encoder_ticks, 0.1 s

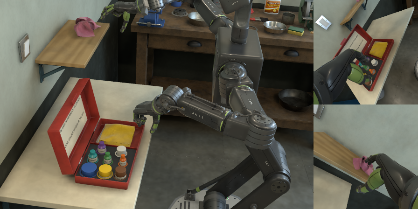R joints 123 53 -104 114 -131 67 -105, 569 -208 1218, 50 -3 -86, 86 -3 51, 88, tips 15 -5 124, 24 98 126, 6 98 126, -10 40 66, -21 39 60. L joints 81 105 -74 130 108 -53 -17, 339 338 1054, 8 -6 -100, -78 62 -9, 39, tips 15 -20 125, 23 -74 125, 6 -74 125, -10 -40 66, -22 -40 59. Torso joints 440. Base. Camera 210 1626 1965, 6 -84 -53, -99 -10 5
3445,2646,867,3350,563,2806,852,88,15,-5,124,24,98,126,6,98,126,-10,40,66,-21,39,60,2974,3241,1207,3522,3271,1441,1859,39,15,-20,125,23,-74,125,6,-74,125,-10,-40,66,-22,-40,59,440,0,0,2048

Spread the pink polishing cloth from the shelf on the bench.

3428,2614,868,3340,545,2815,880,88,15,-4,124,24,98,126,6,98,126,-10,40,65,-21,39,59,2974,3241,1207,3522,3271,1441,1859,40,15,-20,125,23,-73,125,6,-74,125,-10,-40,66,-21,-40,58,440,0,0,2048
